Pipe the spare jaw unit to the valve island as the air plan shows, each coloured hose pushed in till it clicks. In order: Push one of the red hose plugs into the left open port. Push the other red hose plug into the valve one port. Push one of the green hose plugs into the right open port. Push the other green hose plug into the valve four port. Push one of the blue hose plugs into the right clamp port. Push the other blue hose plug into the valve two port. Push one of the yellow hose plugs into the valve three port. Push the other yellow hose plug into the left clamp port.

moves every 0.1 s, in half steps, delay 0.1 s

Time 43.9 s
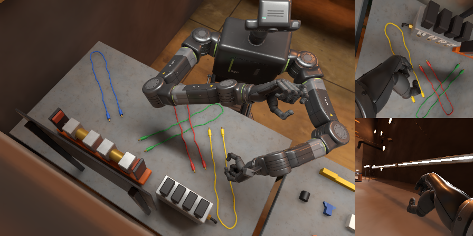C564 R592657335552473419567455559014t517526606i517568608m506543574r490540566l478539559e485714384 L552739319446552566507425565015t517474607i517432608m506457574r490460566l478461560e647719340

R582626563399492599500e502466502 L500498502
R559642550404488600500e499466504
R536658533408486601500e503466503
R508662517414482600500e505466503
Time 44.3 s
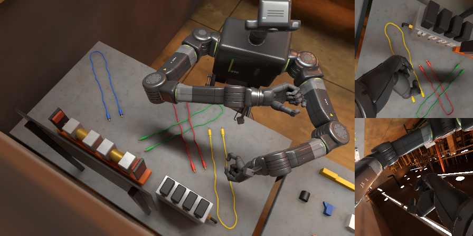C564 R606685346578471445561549562014t517526606i517568608m506543574r490540566l478539559e485707385 L552739319446552566507425565015t517474607i517432608m506457574r490460566l478461560e647718340

R480664504418478601500e505470503
R455656490427476601500e503464505
R431640477434476599500e505466505
R411624469444478597500e503470505
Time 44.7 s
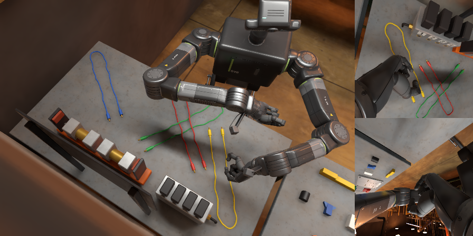C564 R599719345594509467499597524014t517526606i517568608m506543574r490540566l478539559e485701386 L552739319446552566507424565015t517474607i517432608m506457574r490460566l478461560e647718340

R397604464452478595500e505470505
R387582462460482593500e504466507
R382558461465484588500e504470507
R383540465472488582500e507476505
